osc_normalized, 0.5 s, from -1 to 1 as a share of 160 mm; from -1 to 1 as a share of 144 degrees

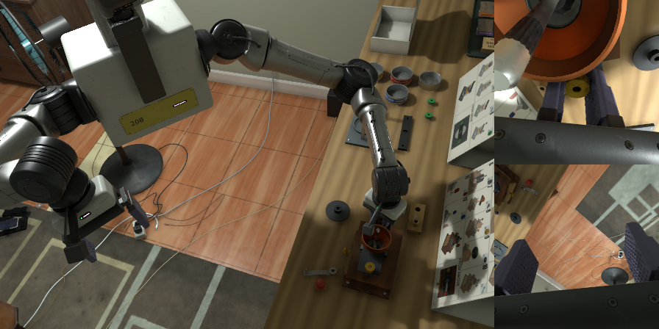R 522 -168 587, 18 19 -96, 4 -98 -18, 94. L 522 421 140, 0 -1 -100, -94 -33 0, 24. Camera 981 -41 1202, -60 17 -78, 42 90 -14

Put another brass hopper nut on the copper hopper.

[0.000, 0.000, 0.000, 0.000, 0.000, 0.000, -1.00, 0.002, 0.000, -0.001, 0.003, -0.001, -0.428, 1.00]
